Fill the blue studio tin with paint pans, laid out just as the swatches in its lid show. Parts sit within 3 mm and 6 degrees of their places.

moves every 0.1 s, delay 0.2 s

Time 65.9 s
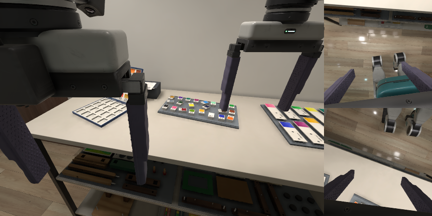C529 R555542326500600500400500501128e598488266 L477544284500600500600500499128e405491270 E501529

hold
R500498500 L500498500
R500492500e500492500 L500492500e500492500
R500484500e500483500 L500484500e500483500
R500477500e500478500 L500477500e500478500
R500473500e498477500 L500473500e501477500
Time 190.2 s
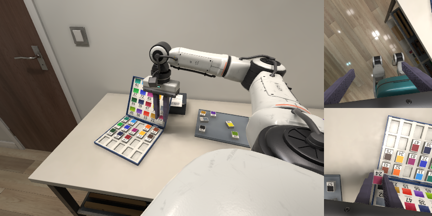C535 R495598374501600499410501543025e562539351 L442542240500600500557500582128e412489173 E445535

R467523515501502501500
R480521511
R490515507501501501500
R497508503
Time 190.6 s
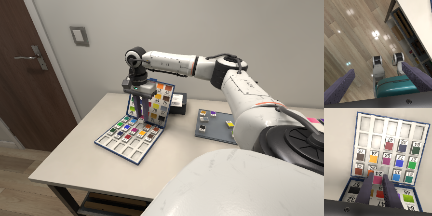C535 R477606380501600499411501546025e546541353 L442542240500600500557500582128e413488173 E445535

R500503501
hold
hold
hold
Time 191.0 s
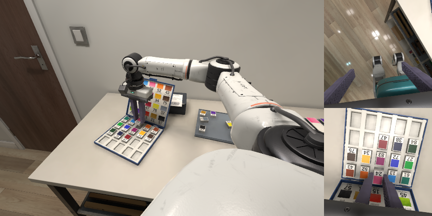C535 R476609382500600500412500547025e546541353 L442542240500600500557500582128e413488173 E445535

hold
R500504500
R499509500
R499511500
R500510500
R500509500
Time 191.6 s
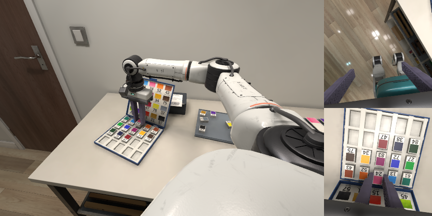C535 R476612381500600500412500547025e545542353 L442542240500600500557500582128e412489173 E445535

R500507500500500500510
R500504500500500500505
hold
hold
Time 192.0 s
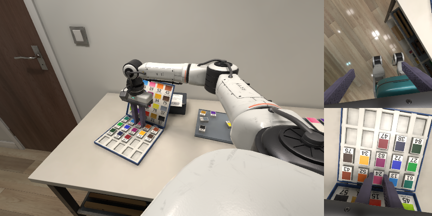C535 R476615381500600500412500547033e545543353 L442542240500600500557500582128e412489173 E445535

hold
hold
R500492500
R502484499500501500500
R508476494500507500500
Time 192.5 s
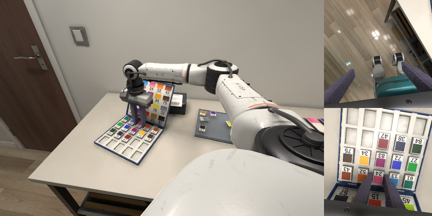C535 R476614381500600500412500547030e545543353 L442542240500600500557500582128e412489173 E445535

R515473488500514500510
R523479483500525500500
R532490480500534500500
R544497479499538500500
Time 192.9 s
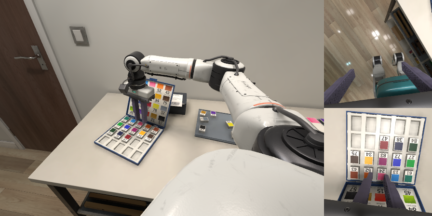C535 R480604378500600501420499560030e553540353 L442542240500600500557500582128e412489173 E445535

R554500479499539500500
R560500483499540500500
R563500489499541499500
R564500497499540499500
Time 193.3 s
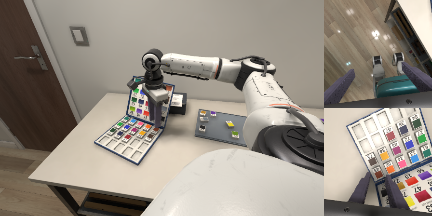C535 R500603369499600501465499594040e576540345 L442542240500600500557500582128e412489173 E445535

R564500504499540500500e546498465
R564501509499540500500e540500465
R563501512499540500500e532501467
R563500515500540499500e526501470
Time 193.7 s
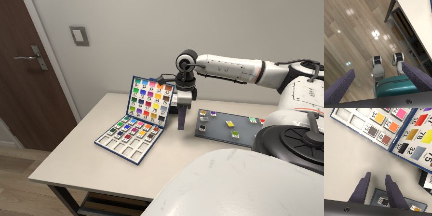C535 R528602369499600500526500597040e596538330 L442541240500600500557500582128e413488173 E445535

R562500517500539499500
R562500518500539499500
R561501517500539499500
R557503515500538499500e509499485
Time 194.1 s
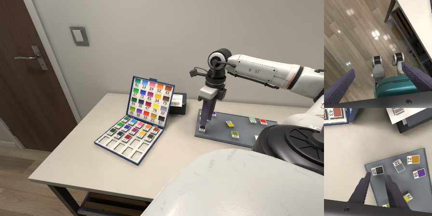C535 R556603375499600500576500565040e606539317 L442542240500600500557500582128e412489173 E445535

R550506512500535499500e507503488
R534509507501526499500
R518511503501516499500
R506508501500507499500
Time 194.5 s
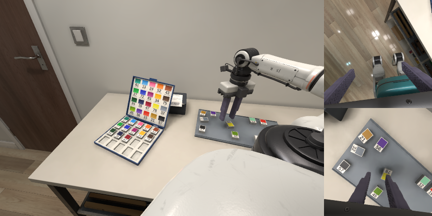C535 R579605381500600499599500515040e609539312 L442542240500600500557500582128e412489173 E445535

hold
hold
R500499500
R500500500
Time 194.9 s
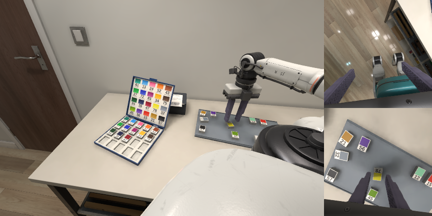C535 R582607381500600500600500505040e609539312 L442542240500600500557500582128e412489173 E445535

R500505500
R499510500
R499513500
R500513500
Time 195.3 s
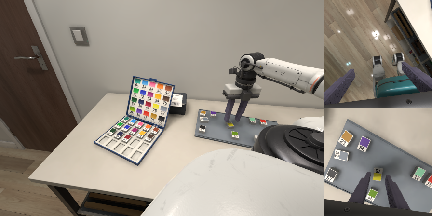C535 R582609381501600500600500506040e609539312 L442542240500600500557500582128e412489173 E445535

R500509500
R500505500
hold
R500501500
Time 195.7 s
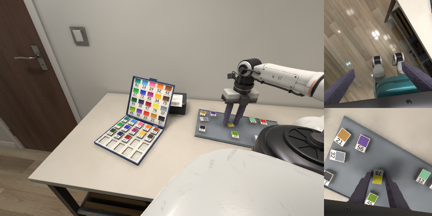C535 R582613381500600500600500506040e609539312 L442542240500600500557500582128e412489173 E445535

R500500500500500500482
hold
hold
hold
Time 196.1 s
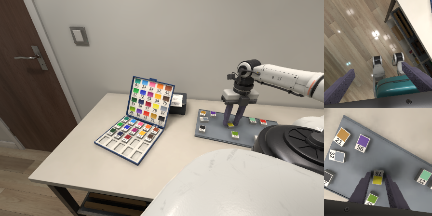C535 R582614381501600500600500506036e609539312 L442542240500600500557500582128e412489173 E445535

R500500500500500500495
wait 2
R500494500
R499487500
R493483498500499500500
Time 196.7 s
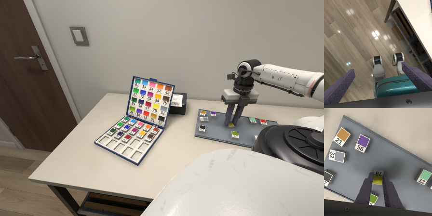C535 R582613381500600500600500506025e609539312 L442542240500600500557500582128e412489173 E445535

R484482496500495500500e500501500
R470484493500486500500e497501505
R457488490500477500500e494501511
R450494488499469500500e492500514
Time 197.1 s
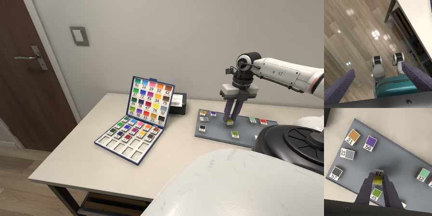C535 R574605380500600500599500516025e608538313 L442542240500600500557500582128e412489173 E445535

R448498488499464501500e489501518
R447500487499463501500e487501520
R447500487500463501500e484502523
R447500487500462500500
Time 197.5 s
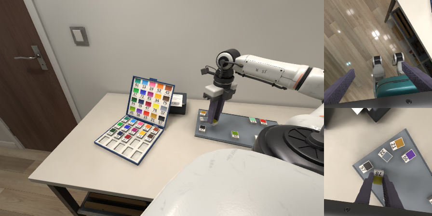C535 R552603374500600500578500562025e604539320 L442542240500600500557500582128e412488173 E445535

R447500487500462500500
R447500487500462501500
R448500487499462501500
R448500487499463501500
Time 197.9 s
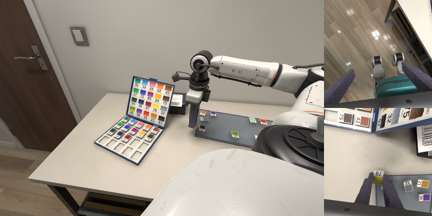C535 R529604369501600500531499595025e594539332 L442542240500600500557500582128e413488173 E445535

R447500488500463501500
R447500488500462501500
R448500487500462500500
R448501487500463500500
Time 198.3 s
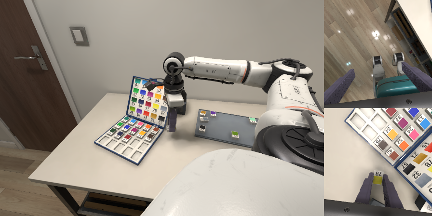C535 R506604363500600500474500597025e578540344 L442542240500600500557500582128e412489173 E445535

R448502488500463501500e455500518
R451506488500464501500e456498514
R457509489500467501500
R469510492500476501500
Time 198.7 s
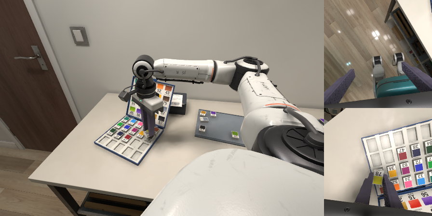C535 R483605358501600500427501568025e558540352 L442542240500600500557500582128e412489173 E445535

R482508496500486500500
R492505499500493500500
hold
R500500500
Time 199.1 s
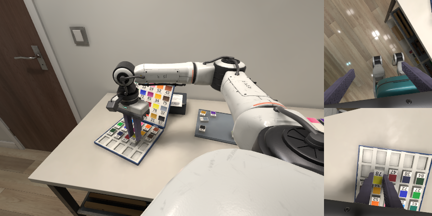C535 R474609355501600500412501547025e548541353 L442542240500600500557500582128e412489173 E445535

hold
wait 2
R500504500
R500509500
R500511500
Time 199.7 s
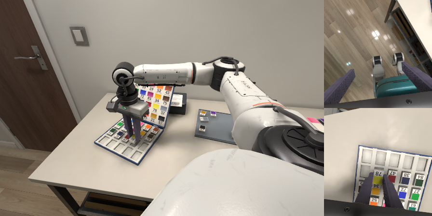C535 R474609355500600500412501547025e549541353 L442542240500600500557500582128e412489173 E445535

R500511500
R500509500
R500507500500500501510
R500504500500500500505
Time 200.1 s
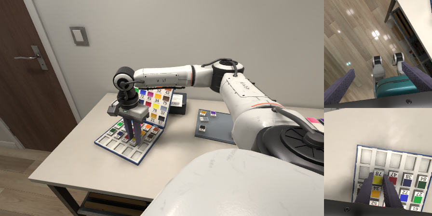C535 R474613355501600500412501547025e548543353 L442542240500600500557500582128e412489173 E445535

hold
hold
hold
hold
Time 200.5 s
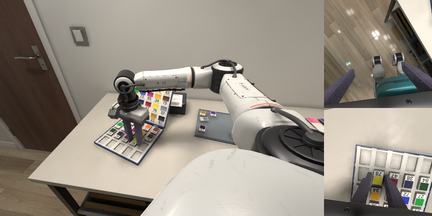C535 R474615355501600500412501547030e548543353 L442542240500600500557500582128e412489173 E445535

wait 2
R501492500
R503484500
R514477501
R528475502500499500510
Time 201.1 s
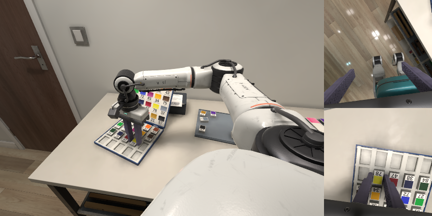C535 R474612355500600500412501547030e549542353 L442542240500600500557500582128e412489173 E445535

R546481504500497500500
R558489505500496500500
R563495505500496500500
R565499505500496500500
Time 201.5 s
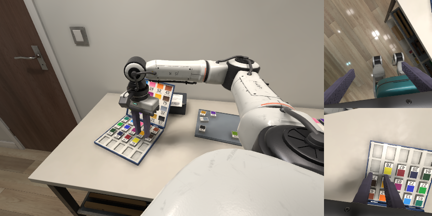C535 R489604357500600500410500544030e567540349 L442542240500600500557500582128e412489173 E445535

R565500505499496499500
R565500505499497499500
R565500506500497499500e546500459
R565500506500496499500e540503458
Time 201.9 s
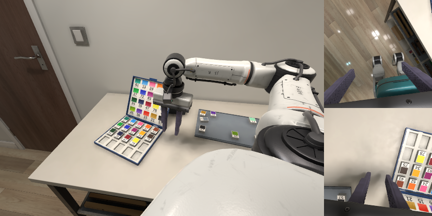C535 R517603359499600500408500539040e592538334 L442542240500600500557500582128e412489173 E445535

R565500505500496499500e534502456
R565500505500496499500e529500456
R565500505500496499500e524501458
R563501506500496499500e518500462
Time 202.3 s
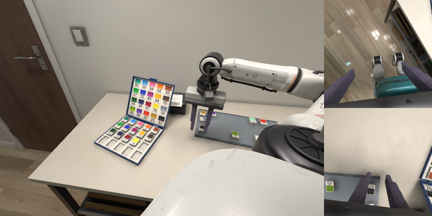C535 R546603361499600500406499534040e608539314 L442542240500600500557500582128e412489173 E445535

R559505505500496499500e514500468
R553509504500497499500e509500475
R537510503500498499500e506500484
R522509502500498499500e502502491
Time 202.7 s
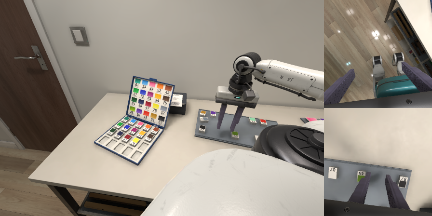C535 R572604363499600500404500528040e614540299 L442542240500600500557500582128e412489173 E445535

R509505502e501501497
hold
hold
hold
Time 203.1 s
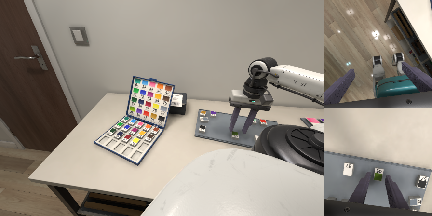C535 R581607364500600500403500526040e615540297 L442542240500600500557500582128e412489173 E445535

R499505500
R499511500
R499513500
R500512500500501500500
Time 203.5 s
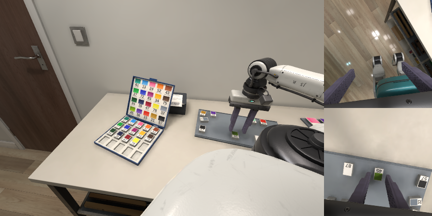C535 R581609364500600500403500526040e615540297 L442542240500600500557500582128e412489173 E445535

R500509500
R500506500
hold
hold
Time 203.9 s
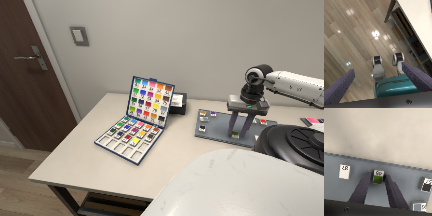C535 R580613364500600500404500527040e615540298 L442542240500600500557500582128e412489173 E445535

R500500500500500500482
hold
hold
hold
R500500500500500500495
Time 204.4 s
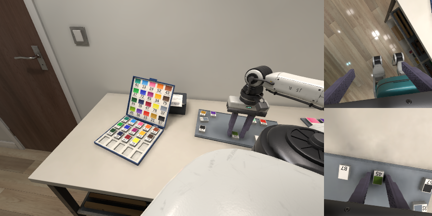C535 R581614364500600500404500527025e615540298 L442542240500600500557500582128e412489173 E445535

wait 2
R500493500
R498486500
R492482499e499501503
R483482499
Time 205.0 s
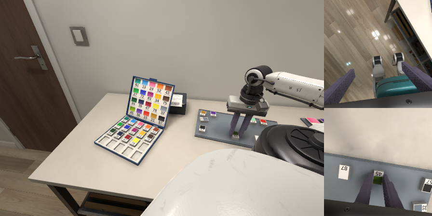C535 R580612364500600500404500527025e615540297 L442542240500600500557500582128e412489173 E445535

R466485499500501500500
R450489499500502500500
R441494498500502500500
R438498498500502501500e482502539
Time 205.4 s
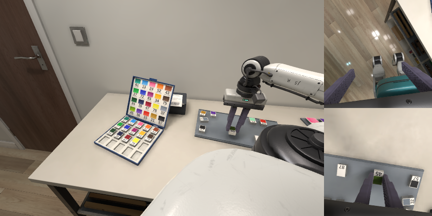C535 R569605364500600500404500528025e612539305 L442542240500600500557500582128e412489173 E445535

R438500498500503501500e477504541
R438500498500503501500
R437500498500503501500
R437500498500503501500
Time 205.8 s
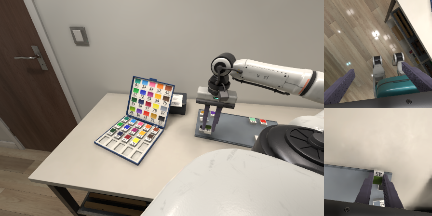C535 R543604363501600500405501532025e602539323 L442542240500600500557500582128e412489173 E445535

R437500498500503501500
R437500498500503501500
R437500498500503501500
R437500498500503500500
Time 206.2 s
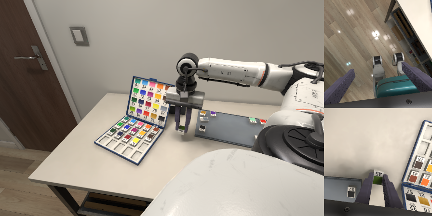C535 R515604362501600500407501536025e583539341 L442542240500600500557500582128e412488173 E445535

R438500498500503500500e444499524 Le500500501
R438500498501502501500
R437499498501502501500
R437500498500503501500
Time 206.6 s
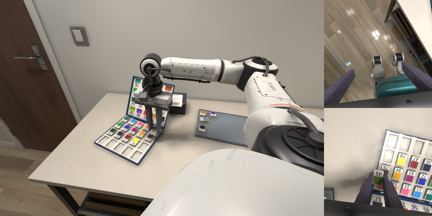C535 R488604361501600499408501540025e558539352 L442542240500600500557500582128e413489173 E445535

R437501498500503501500
R439502498501503501500
R443506498501502501500
R451509499501502501500
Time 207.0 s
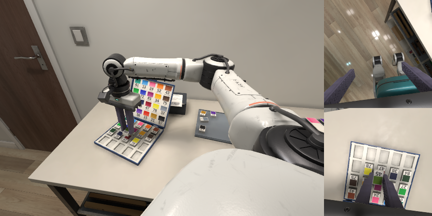C535 R460604360501600499410501544025e531540353 L442542240500600500557500582128e412489173 E445535

R466511500
R481510501501501501500
R492506501
hold
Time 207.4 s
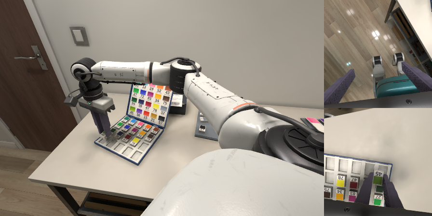C535 R442608359501600500411501546025e515542350 L442542240500600500557500582128e413489173 E445535

hold
hold
hold
R500504500
R500509500
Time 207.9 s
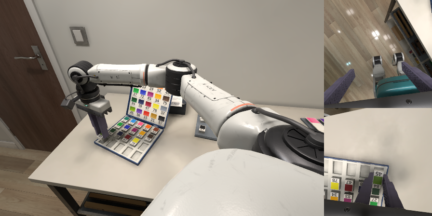C535 R440609359500600500412500547025e515542349 L442542240500600500557500582128e412489173 E445535

R500511500
R500510500
R500509500
R499507500500500500510
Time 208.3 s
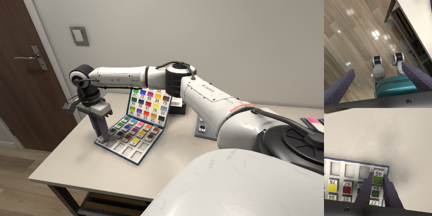C535 R440613359500600500412500547025e515544349 L442542240500600500557500582128e412489173 E445535

R500504500500500500505
hold
hold
hold
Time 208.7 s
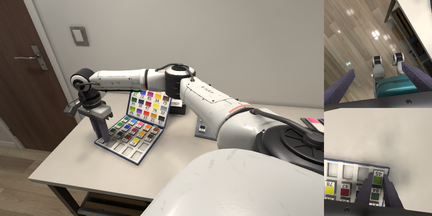C535 R440615360500600500412500547034e515544349 L442542240500600500557500582128e412489173 E445535

hold
hold
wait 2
R500494500
R502486500
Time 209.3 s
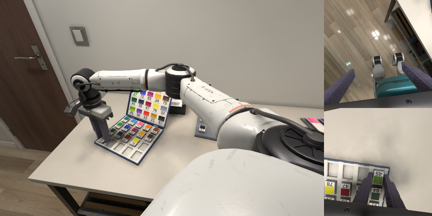C535 R440615359500600500412500547030e515544349 L442542240500600500557500582128e412489173 E445535

R511478502
R523475504500499500506
R539480507500498500500
R552487508499497500500
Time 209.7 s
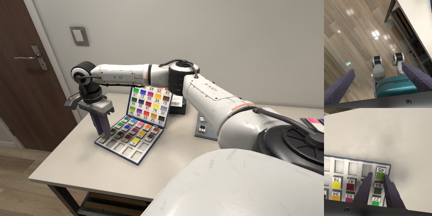C535 R445606360500600500411500546030e520541351 L442542240500600500557500582128e412489173 E445535

R558494507499497500500e557495507
R560498506500497499500
R561500506500497499500
R561501506499497499500
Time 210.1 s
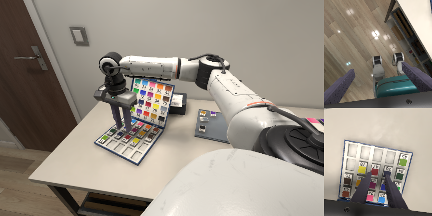C535 R469603363499600501409499542036e544540354 L442542240500600500557500582128e412489173 E445535

R561500506499497499500
R561500507499497499500
R561500508499497499500
R560500510500497499500
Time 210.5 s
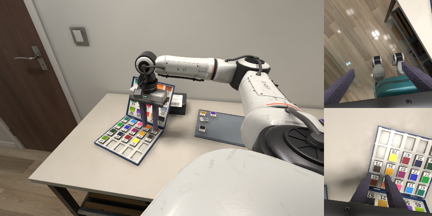C535 R496603366500600500408500538036e569540348 L442542240500600500557500582128e412489173 E445535

R560500512500497499500
R559500514500497500500e539501474
R558500518500497500500e534502474
R557500522500497499500e526502477
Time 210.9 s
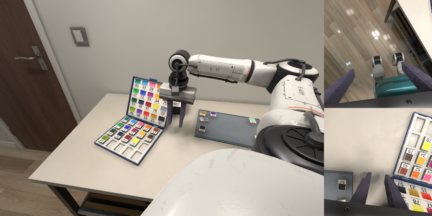C535 R522603371499600500406499534036e589539336 L442542240500600500557500582128e412489173 E445535

R555500525500496499500e518500482
R553501529500496499500e512500488
R551501534500497499500e506500494
R547502536500497499500
